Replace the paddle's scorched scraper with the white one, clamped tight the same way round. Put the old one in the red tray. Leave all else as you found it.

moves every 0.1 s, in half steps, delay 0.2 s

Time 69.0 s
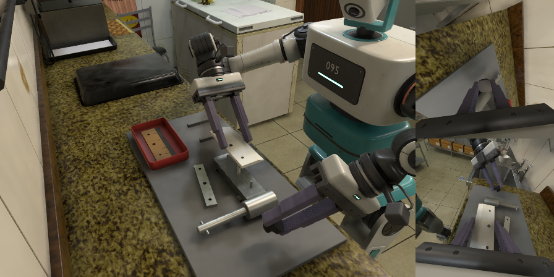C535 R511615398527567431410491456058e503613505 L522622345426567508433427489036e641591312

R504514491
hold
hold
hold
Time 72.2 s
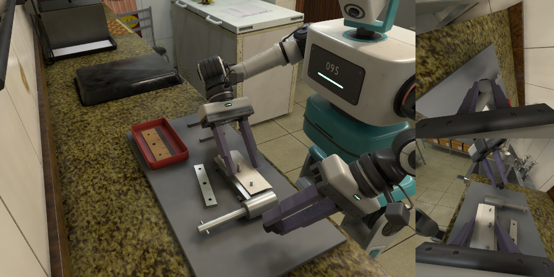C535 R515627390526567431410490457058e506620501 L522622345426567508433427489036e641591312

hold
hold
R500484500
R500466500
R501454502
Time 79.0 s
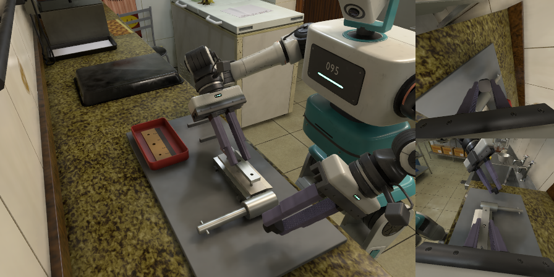C535 R512620388533567433410501457024e504614496 L522622345426567508433427489036e641591312

R500510500
R500510500
R500510500
R500510500
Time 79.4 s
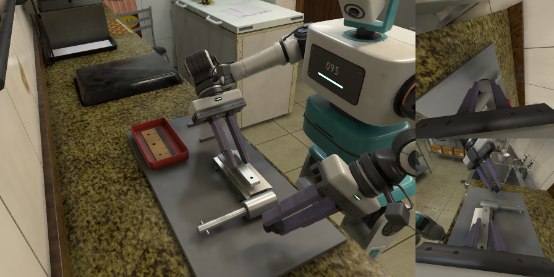C535 R512622388533566433410501457024e504616496 L522622345426567508433427489036e641591312

R500510500
R500510500
R500510500
R500506500
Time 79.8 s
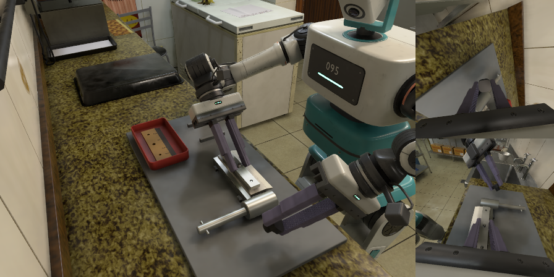C535 R512625388533567433410501457024e505617497 L522622345426567508433427489036e641591312

hold
hold
R500502500501500502520
hold
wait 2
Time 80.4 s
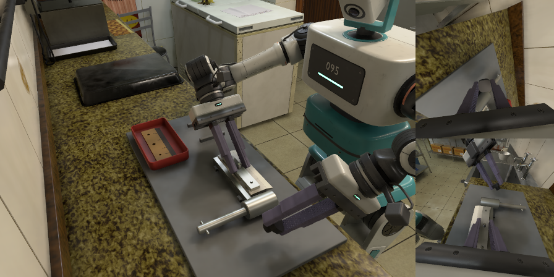C535 R512625388532567433410500457024e505617497 L522622345426567508433427489036e641591312

hold
hold
R500500500
hold
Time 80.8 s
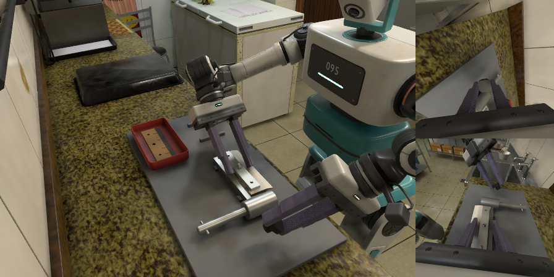C535 R512625388532567433410500457044e505617497 L522622345426567508433427489036e641591312

hold
R500484500
R499464503
R495450515
R487448530500500500540 L500498500499500498500
R480452553499500498540 L502482499500500491500
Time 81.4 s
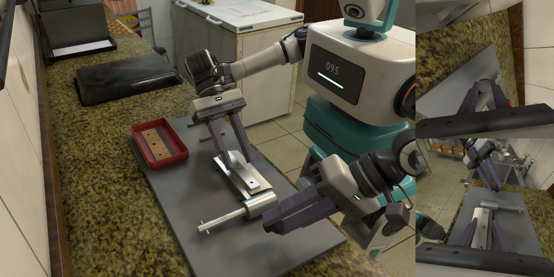C535 R511620389532567433410500457044e504615496 L522622345426567508433427489036e641591312

R475460574499500498540e498490545 L503464501498500485500
R474468584500500500540 L500450509498500476500
R474476584500498500540 L497448520496498468500
R472478585502498499540 L491460540496500465500
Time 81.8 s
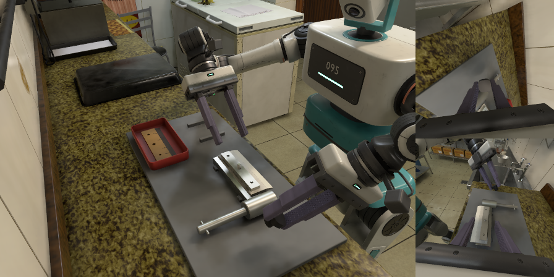C535 R506609404532567433410500457080e503610506 L523615345434575507425435490036e634581310

R473476587502500499530 L484476560496500465500
R473474587 L479488576496500465500
R474476584 L475496586497500467500
R475480577 L474500588497500467500
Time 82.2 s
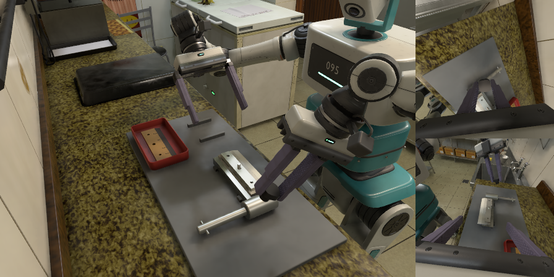C535 R501605421532567433410500457128e504609516 L520609355454589504412454491036e618563312

R477482568 L474500588497500467500
R484486553 L474498588497502467500
R489490534 L475500586497502467500
R495496515 L480514574498500471500
